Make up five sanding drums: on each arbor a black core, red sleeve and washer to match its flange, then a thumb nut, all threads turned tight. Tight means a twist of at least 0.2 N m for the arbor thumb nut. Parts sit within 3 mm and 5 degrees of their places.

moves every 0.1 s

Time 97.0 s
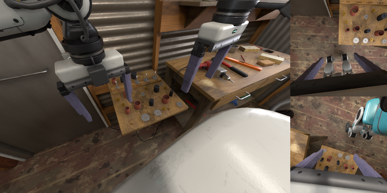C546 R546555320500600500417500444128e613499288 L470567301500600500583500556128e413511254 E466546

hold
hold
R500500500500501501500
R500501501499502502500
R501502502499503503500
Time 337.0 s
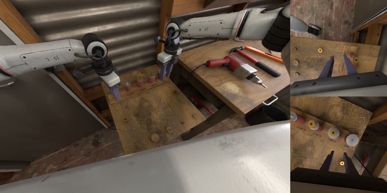C555 R530608362500600500577500564039e586523312 L460608325500600501434499575039e400533281 E488555

R536511481500484500500 L514508473500483500500e498500499
R536512480500485500500 L514508472500483500500e500503500
R530510483499488500500 L514509470499483499500e500505500
R523509488499492500500 L514510470499484499500e500504500
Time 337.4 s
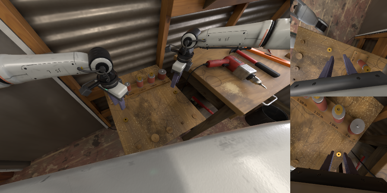C555 R546614353500600500558500581039e600524305 L467612312500600500415499553039e399534281 E488555

R514507493499495500500 L513509473500487500500
R507506496 L511508478500491500500
R503504499 L507507487499495500500
R501502500500500499500 L503507493499497500500
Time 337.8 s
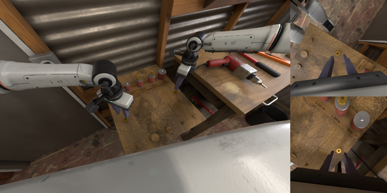C555 R550616351500600500555501584039e604525303 L472615302500600500408500540039e401535281 E488555

R500500500
L501501499
hold
hold
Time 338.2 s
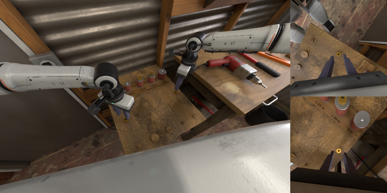C555 R550616351500600500554500584039e603525303 L472616302500600500408500539039e401536282 E488555

hold
L500519500
L500536500
L501535499
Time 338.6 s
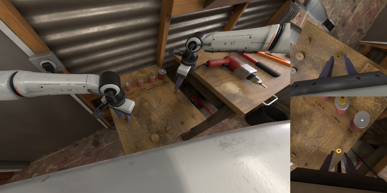C555 R550616351500600500555500584039e603525303 L472626301500600500408500539039e402540282 E488555

L501523500
L501513500
L500508500
L500504500
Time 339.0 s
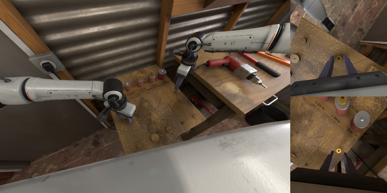C555 R550616351500600500555500584039e603525303 L472632301500600500408500539039e403544282 E488555

hold
hold
L500500500500500500475
hold
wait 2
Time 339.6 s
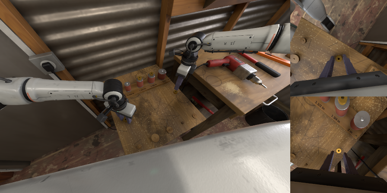C555 R550616351500600500555500584039e603525304 L472632301500600500408500539027e403544282 E488555

hold
hold
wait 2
L500486503500495500500
L500473507500490500500
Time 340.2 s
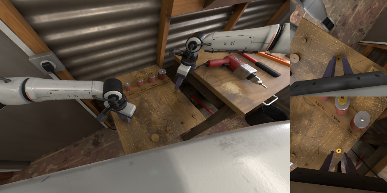C555 R550616351500600500555500584039e603525303 L472631301500600500408500538024e403543282 E488555

L500471514500486500500
L499477520500483500500
L499482524500482500500
L500486524500482500500
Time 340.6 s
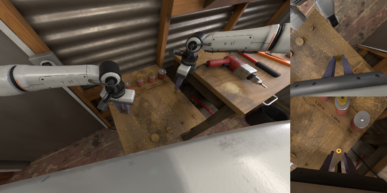C555 R550616351500600500555500584039e603525303 L472619310500600500401500513024e403539283 E488555

L500489524500482500500
L499492524501481500500
L500493523501481500500
L500493523501482500500e509493505
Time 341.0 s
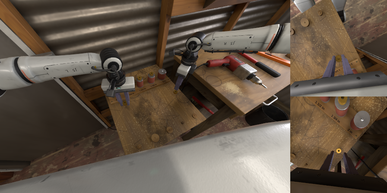C555 R550616351500600500555500584039e603525303 L472615320500600500401500485024e407537285 E488555

Re499496500 L499493523500482500500
L499493523500482500500
L500493524501482500500
L500494524501482500500
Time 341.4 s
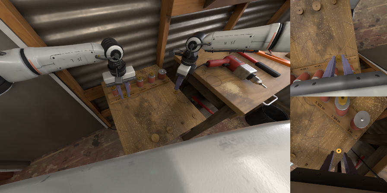C555 R550616351500600500555500584039e603524304 L472612330500600500409500458024e411535287 E488555

L499493524501482500500
L499493525500481500500
L500492527500481500500
L500492528501482500500
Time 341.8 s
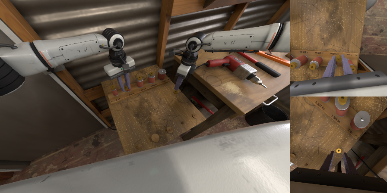C555 R550616351500600500555500584039e603524304 L472609341500600499424500435024e418534289 E488555

L499492528501484500500
L499494527501486500500
L499498519501491501500
L500503510501496501500
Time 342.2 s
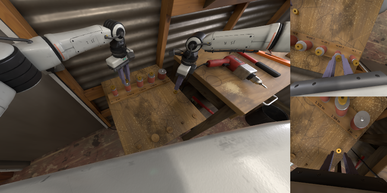C555 R550616351500600500555500584039e603524304 L471607352500600500439500421024e427534291 E488555

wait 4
L500500500
hold
hold
L500501500
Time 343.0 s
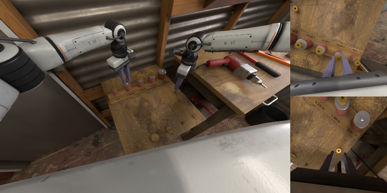C555 R550616351500600500555500584039e603524304 L471607353500600501440500420024e428534292 E488555

L500504500
L500505500499504500500
L500505500499511500500
L500504500500517500500
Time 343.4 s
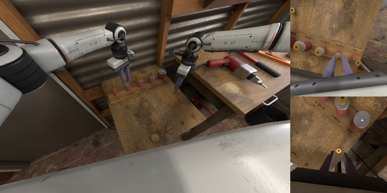C555 R550616351500600500555500584039e603524304 L471609353500600500436500423024e428536292 E488555

L500503500501519500500
L500502500500514500500
L500501500500507500500
hold
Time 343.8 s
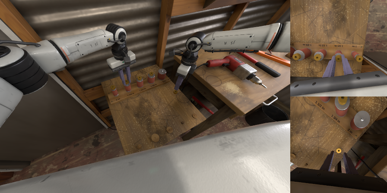C555 R550616351500600500555500584039e603524304 L471610353500600500420500440024e428536292 E488555

hold
R500498500500493500500
R500497500500487500500
R500499500500488500500
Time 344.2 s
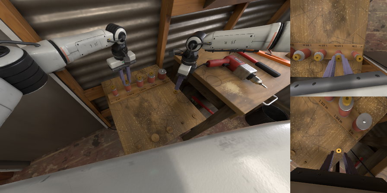C555 R550615351500600500546500589039e603524304 L471610353500600500420500440024e428536292 E488555

R500503500500492500500
R500503500500496500500
hold
hold
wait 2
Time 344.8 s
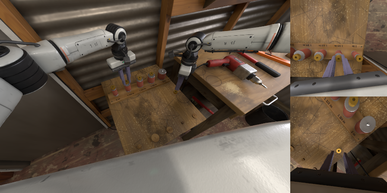C555 R550616351500600500539500592039e603525304 L471610353500600500420500440024e428536292 E488555

R500519500
R500537500
R501536500
R500522501
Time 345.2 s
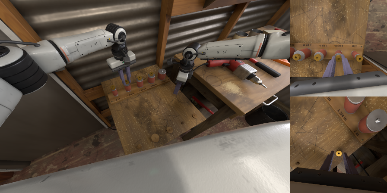C555 R550627351500600499539500592039e601530305 L471610353500600500420500440024e428536292 E488555

R500513500
R500509500
hold
hold
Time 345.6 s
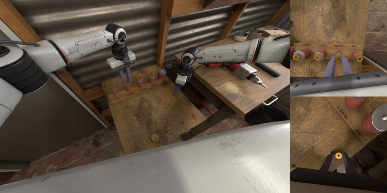C555 R550632351500600500540500592039e600532306 L471610353500600500420500440024e428536292 E488555

R500500500500500500475
hold
hold
hold
hold
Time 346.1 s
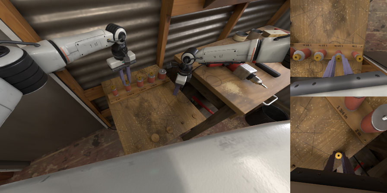C555 R550632351500600500540500592025e600532306 L471610353500600500420500440024e428536292 E488555

hold
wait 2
R500486501500495500500
R498473502500490501500
R496470505500486501500
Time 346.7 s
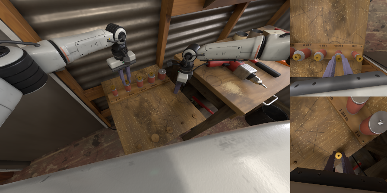C555 R550626351500600500533500595024e602529305 L471610353500600500420500440024e428536292 E488555

R494474508500483500500
R492477512500482499500
R491481514500482499500e487491507
R490485515500482500500e485492508
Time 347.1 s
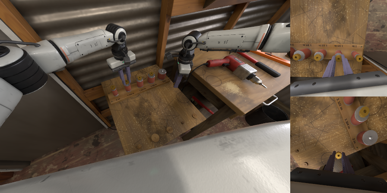C555 R547616356500600500507500600024e599526307 L471610353500600500420500440024e428536292 E488555

R489487516500483500500
R488490517500483500500
R488492517500482500500
R488493517500482500500
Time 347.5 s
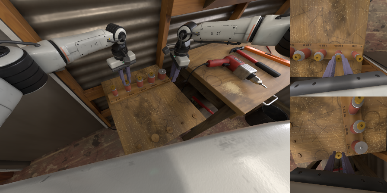C555 R542611363500600500480500598024e592525310 L471610353500600500420500440024e428536292 E488555

R488494518500482500500
R487495519501482500500
R487495519501482500500
R486494520501482500500
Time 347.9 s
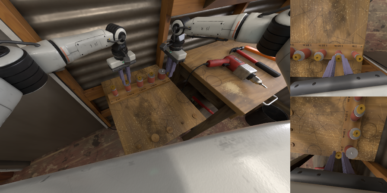C555 R536608371500600500454500589024e583526314 L471610353500600500420500440024e428536292 E488555

R485494522500483500500
R485495523500484500500
R486496521501486500500
R491499514501491500500
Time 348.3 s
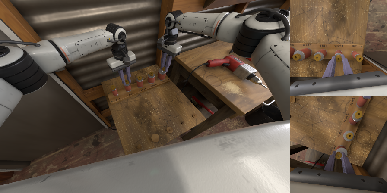C555 R530606380500600499434500575024e569529317 L471610353500600500420500440024e428536292 E488555

R495503507501496500500
R498504503
hold
R500500500500500500500
